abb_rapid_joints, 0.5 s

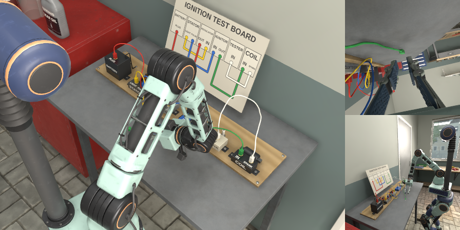R joints -22 42 -10 126 80 72 12, 308 324 56, -31 84 -45, -93 -36 -1, 24. Torso joints 341. Base. Camera -112 -488 1123, 38 56 -74, 83 -55 0
MoveAbsJ [-22.3,41.7,-9.6,125.5,80.3,71.6,12.3], vmax, fine, tool0;
g_MoveTo 23.9;
Set_torso [341.3];
Set_base [0.0,0.0,0.0];

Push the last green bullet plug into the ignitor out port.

MoveAbsJ [-29.1,48.3,-6.1,117.3,80.4,69.6,14.4], vmax, fine, tool0;
Set_base [-0.1,0.0,0.0];
